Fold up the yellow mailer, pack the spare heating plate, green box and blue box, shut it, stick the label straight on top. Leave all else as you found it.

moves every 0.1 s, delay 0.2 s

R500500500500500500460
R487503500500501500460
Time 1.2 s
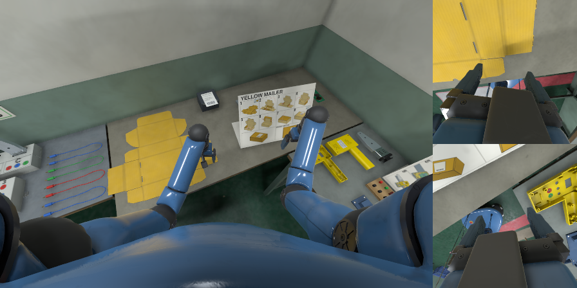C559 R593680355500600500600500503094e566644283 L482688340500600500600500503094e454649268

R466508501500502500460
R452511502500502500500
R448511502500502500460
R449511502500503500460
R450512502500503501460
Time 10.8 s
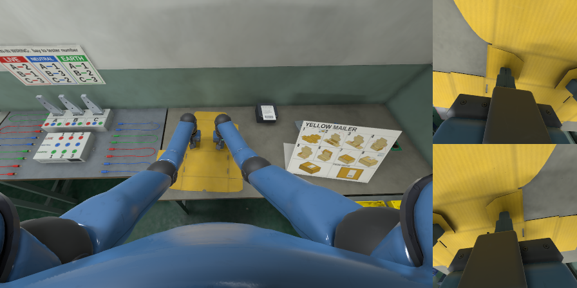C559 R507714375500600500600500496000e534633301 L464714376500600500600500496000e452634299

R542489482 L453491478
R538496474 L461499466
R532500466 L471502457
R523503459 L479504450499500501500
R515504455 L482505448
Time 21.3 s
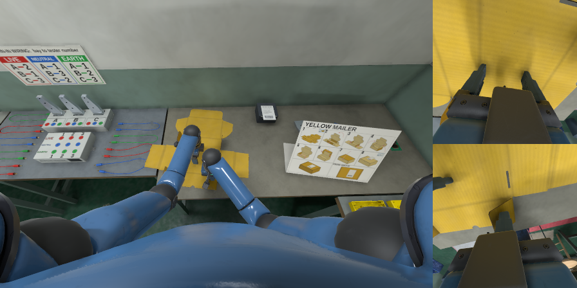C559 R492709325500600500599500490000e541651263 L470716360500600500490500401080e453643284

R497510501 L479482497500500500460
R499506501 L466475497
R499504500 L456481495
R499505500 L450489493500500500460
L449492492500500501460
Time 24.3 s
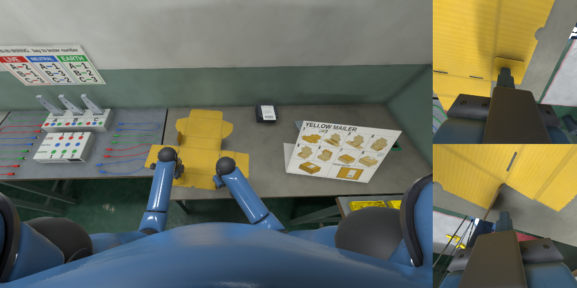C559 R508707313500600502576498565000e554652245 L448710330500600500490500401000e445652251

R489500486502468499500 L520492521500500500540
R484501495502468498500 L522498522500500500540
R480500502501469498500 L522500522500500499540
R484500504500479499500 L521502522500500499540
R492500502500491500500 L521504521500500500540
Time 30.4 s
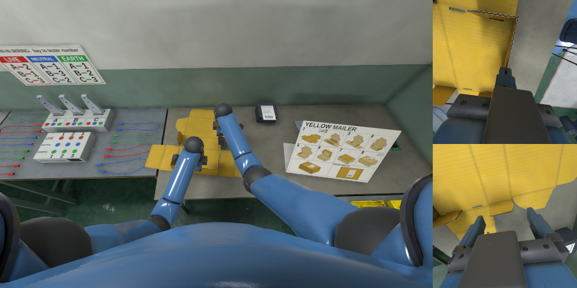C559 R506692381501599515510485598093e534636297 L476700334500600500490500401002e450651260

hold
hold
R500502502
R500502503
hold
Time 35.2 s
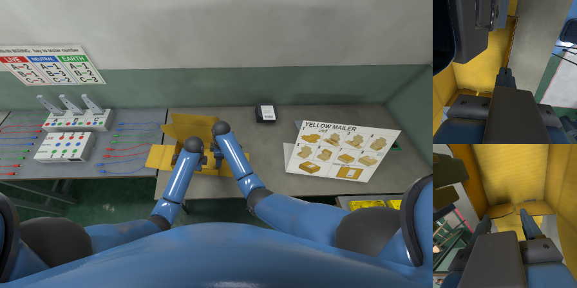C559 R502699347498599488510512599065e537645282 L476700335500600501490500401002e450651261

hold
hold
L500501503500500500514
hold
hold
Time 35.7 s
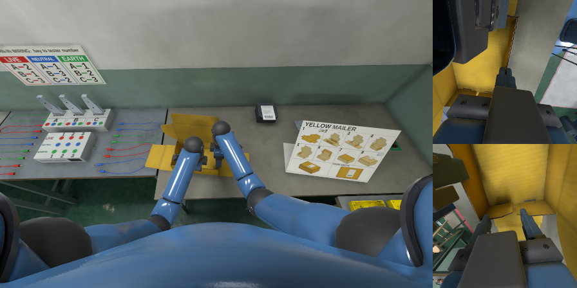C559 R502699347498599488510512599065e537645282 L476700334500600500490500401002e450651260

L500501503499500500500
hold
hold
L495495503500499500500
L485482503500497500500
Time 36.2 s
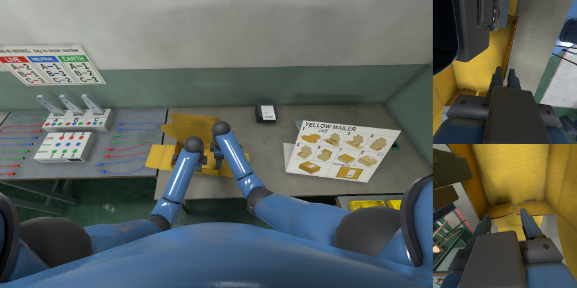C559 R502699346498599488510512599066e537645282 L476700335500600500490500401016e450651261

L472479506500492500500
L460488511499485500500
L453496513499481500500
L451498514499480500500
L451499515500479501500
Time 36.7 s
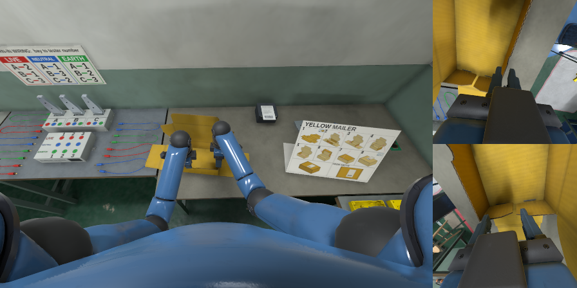C559 R502699347498599488510512599066e537645282 L459692337500600500510500401016e447651261

L451500516500479501500
L452501517500478501500
L452503519499474501500
L452504520500471500484
L453506521500470500500
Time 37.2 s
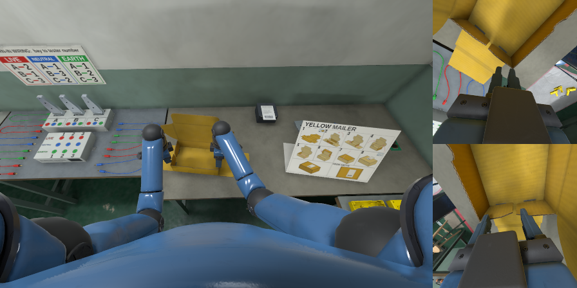C559 R502699347498599488511512599066e537645282 L432691345500600500551500414016e442650268

L454508521500469501500
L454509522500469501500
L456513522500470500500
L460519522500472500500
L466528522500479501500
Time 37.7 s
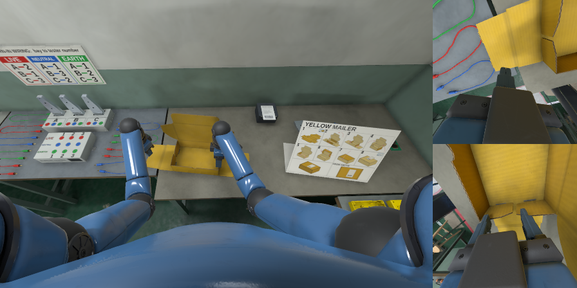C559 R502699346498599488511512599066e537645282 L407695354501600500590500456000e433645280

L474535521500490501500
L483531516500497501500
L493517510
L499506505
hold
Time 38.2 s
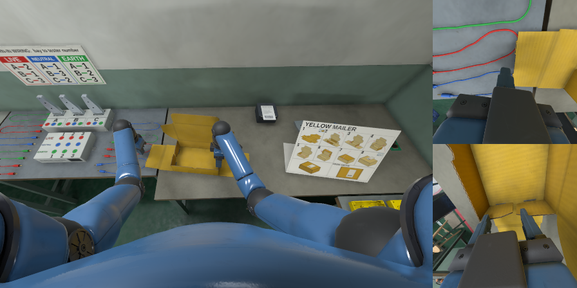C559 R502699346498599488511512599066e537645282 L394708362500600500597500475000e426639290

L501502503
hold
hold
L500502503
L500504502
L503514501
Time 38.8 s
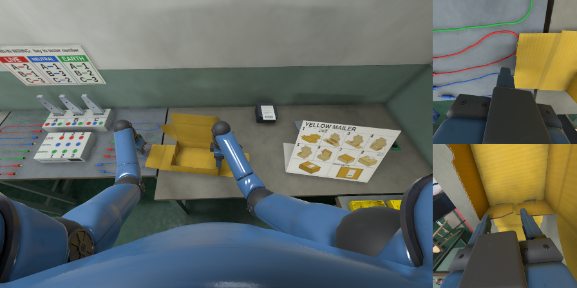C559 R502699347498599488511512599066e537645282 L394709362500600501597501475000e426639290

L505523499
L505521500
L504513502
L505505502
L507502502
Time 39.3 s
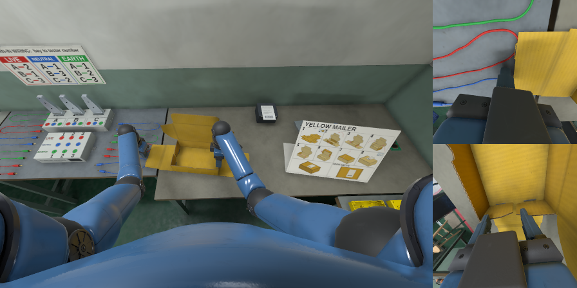C559 R502699347498599488511512599066e537645282 L396716361500600500597501475000e426639290

L507501502
L506501502
L505501502
L505501502501500499500
L505499502511501496500
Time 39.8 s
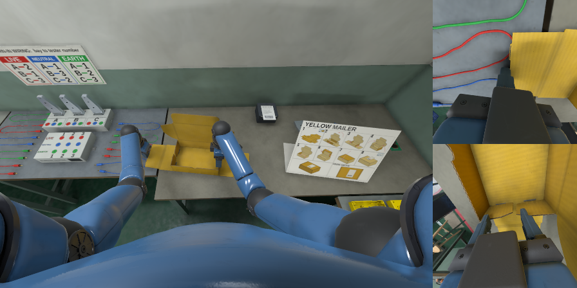C559 R503699347499599488511512599066e537645282 L399716361499600501597501475000e428640289

L505495502522500492500
L508492500525496486500
L510490500522491480520
L510489499510487475500
L511488498498486471540
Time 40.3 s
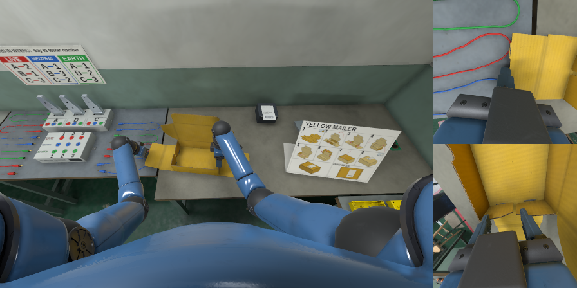C559 R503699347499599488511512599066e537645282 L401712361515592536598491481000e430647272

L514490499490493470500
L518492499488502471540
L522491499486509478540
L524488498485514486500
L530486496484514491500
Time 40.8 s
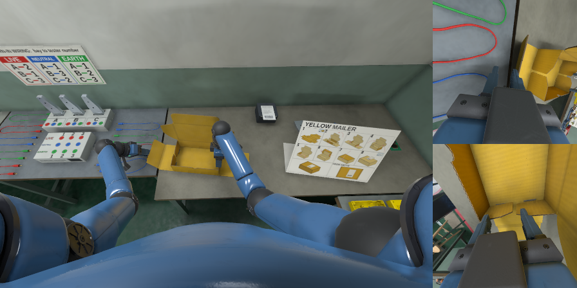C559 R502699347499599488511512599066e537645282 L408705360555580525583445494043e420641282

L533484495485512495500
L535486495489509499500
L535490497493506500500
L538495498496503500500
L539500500
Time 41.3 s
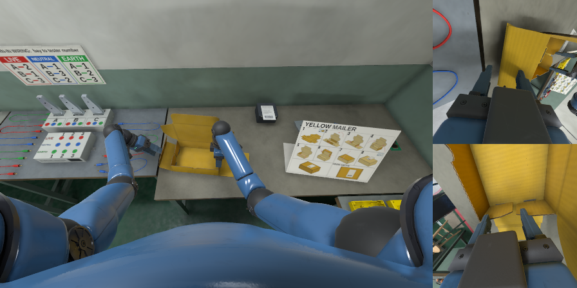C559 R502699347498599488511512599066e537645282 L425697356564577495576436492054e423638290

L535503501500500502500
L530504502500500505500
L527507502501500512500
L525509502502500520500
L518512500499501527500
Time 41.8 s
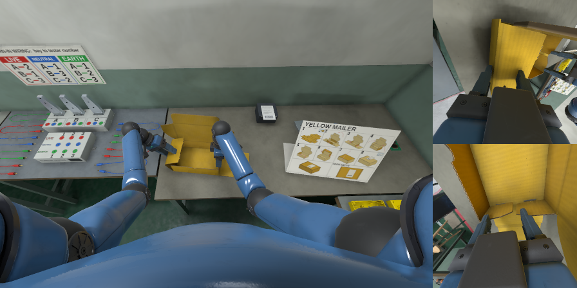C559 R502699347498599488511512599066e537645282 L442697355556583494582444491055e433644283

L509514499496502532500
L503518497493502533500
L500520495490502530483
L494520493486502519500
L489520492484501507478
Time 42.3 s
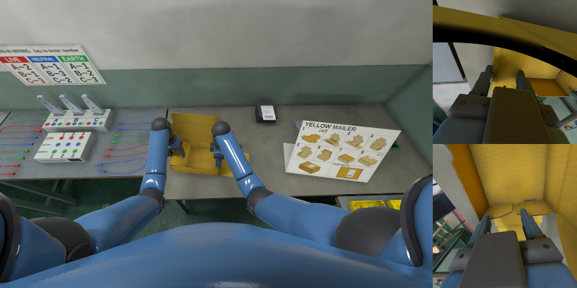C559 R502699347498599489511511599066e537645282 L447703353503599485599495490055e445645283

L489519492484500502500
L493518491486501501491
L495514495492501502500
L494506500497501503478
L493502502499501504500
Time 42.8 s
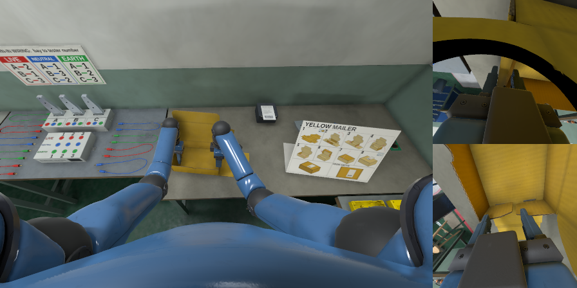C559 R502699347498599489511511599066e537645282 L443711348496593462599500489031e445639293

L495501502499502503500
L496501502500502504500
L496501503500502504500
hold
hold
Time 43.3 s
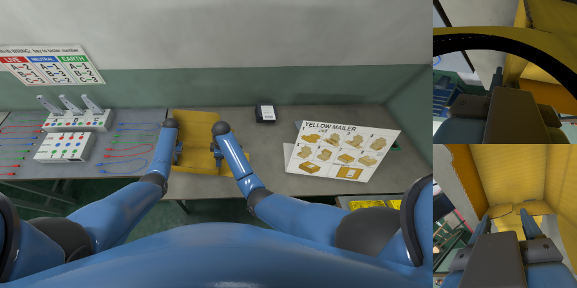C559 R502699347498599489511511599066e537645282 L440711348492592462599504489014e444639293

L496507502
L496511502
L496514502
L496518502
R501513503497500500497 L496521502
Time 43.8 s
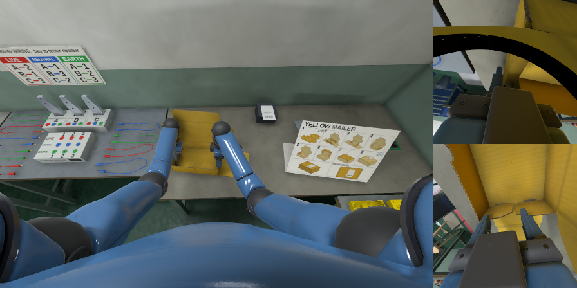C558 R502699348498599489510511599067e536645283 L440711349491592463599505488015e444639295

L495522501
hold
R500513502
hold
R500513501497500499500
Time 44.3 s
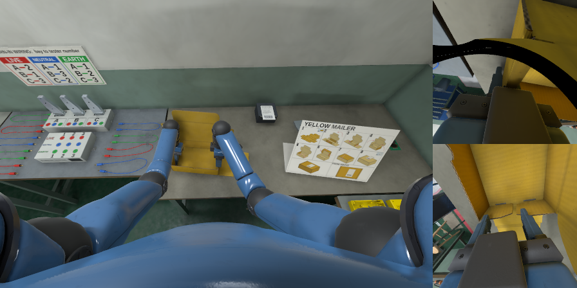C558 R502699348498599490510511599064e536645283 L440714350492593465599504488015e444639295

hold
hold
R501499508504499499500 L496513500498501503500
R505486513510500498460 L496510499499500503500
R515482512508509499460 L496509499500500503500
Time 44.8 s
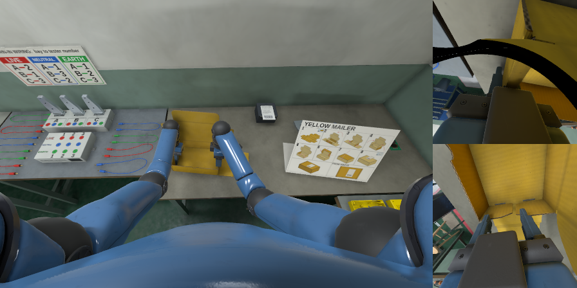C559 R502698348499600492510508599063e537646281 L440714349492593465599504488015e444639294

R526489503502520499460 L496507499
R532497499500528500500
R534502498500532500460
R536506497499533499462
R538508497499533499500
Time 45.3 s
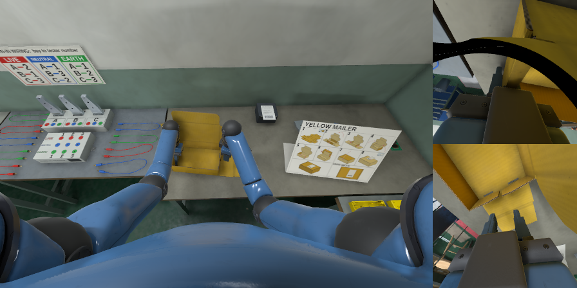C559 R517693348499600500547500588024e543648274 L440714348492593465599505489015e444640291

R539508497500534499500
R539509497500534500500
R536513499500533500500
R532519501499532499500
R528528505499529499500
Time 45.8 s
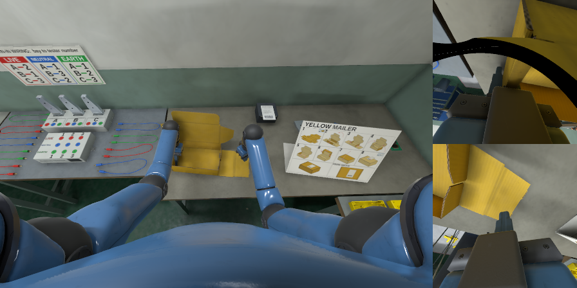C559 R538698346499600500591501542000e549650268 L440714348492593466599505489015e444640291

R524533508500524499500
R514523506500515499500
R504509503
R500502502501501500500 L496507498
R499501501
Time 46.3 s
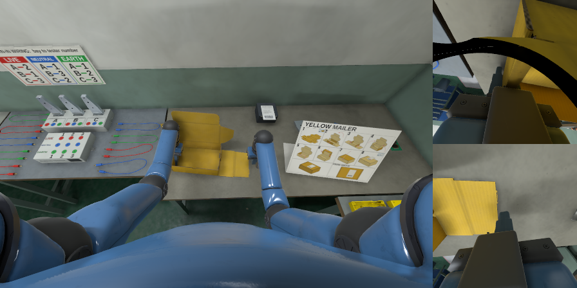C559 R548709348500600499600500507000e551650269 L440714348492594466599505489015e444640291

hold
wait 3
R499500500
hold
hold
hold
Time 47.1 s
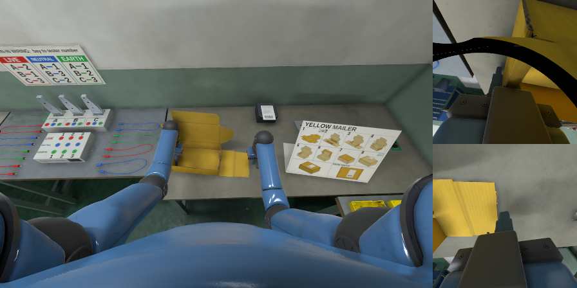C559 R548709348499600500600500507000e551650268 L440714348492594466599505489015e444640291

R498512501
R497523502
R496520502
R496511501
R495504501
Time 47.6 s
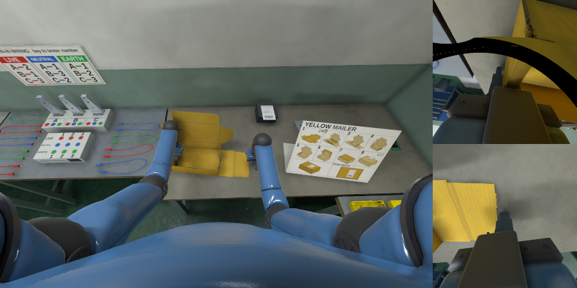C559 R548716348500600500600500507000e551650269 L440714348492594466599505489015e444640291

R492502501
R491502501
R492501502
R492501502
R492500502502500501500
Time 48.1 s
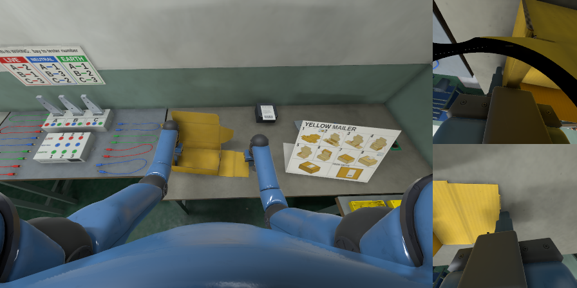C559 R546717349501600500600499507000e550650270 L439714348492594466599505489015e444640291

R492497502512500502500
R492494502524500504500
R491490502528504509500 L499507498499500503500
R489487501526509516520
R488485500515513523500
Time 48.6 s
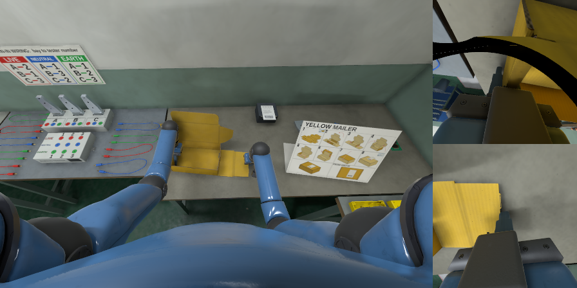C559 R545714349496596528600503503000e551652253 L439714348492594466599504489014e444640291

R487485499504514529540
R484488501497507531500
R478493501494497531538
R477490504492491524500
R476487503489487517500
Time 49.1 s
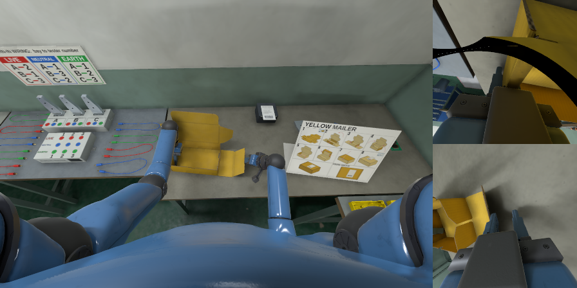C559 R538707348457582539586550488047e552652247 L440714348492594466599504489014e444640291

R471484501487486511500
R468483500487488507500
R465485499489491504500
R464488499493494502500
R462493501
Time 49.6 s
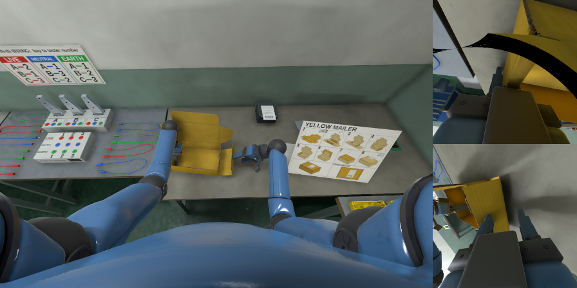C559 R523699348436576510576564493055e553651263 L439714348492594466599504489014e444640291

R462498503499499500500
R466501504499499498500
R471503504499500495500
R474505504499500488500
R476507503498499480500
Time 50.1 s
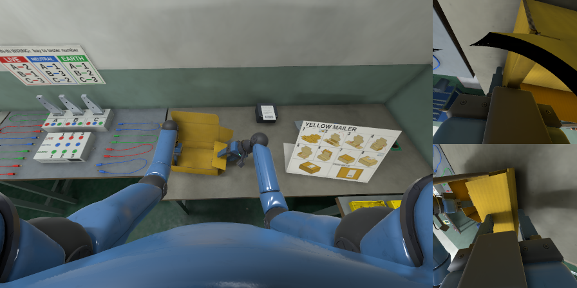C559 R504697349439579505578562492055e550651267 L440714348492594466599504489014e444640291

R483510501494498473500
R492513499489497469500
R497515496486497469500
R499516494485498473482
R505516491484499484500
